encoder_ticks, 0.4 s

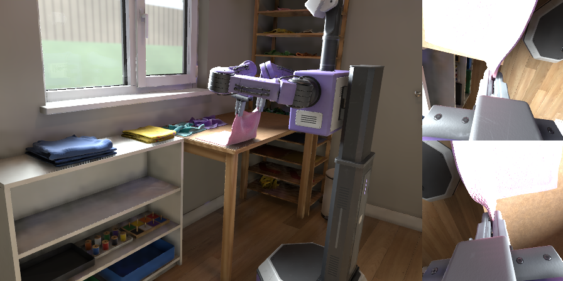R joints 87 46 104 123 -51 -123 30, 421 -121 951, 14 0 -99, 99 -3 14, 7. L joints 98 38 92 118 -52 -112 26, 427 75 952, 14 0 -99, -99 3 -14, 6. Torso joints 683. Base. Camera -434 1481 1243, 57 -78 -25, -80 -59 3
3033,2570,3230,3450,1469,649,2394,7,3162,2476,3100,3389,1456,768,2338,6,683,0,0,2048

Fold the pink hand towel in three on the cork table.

3022,2575,3216,3466,1464,662,2399,6,3151,2482,3088,3407,1453,783,2343,6,683,0,0,2048
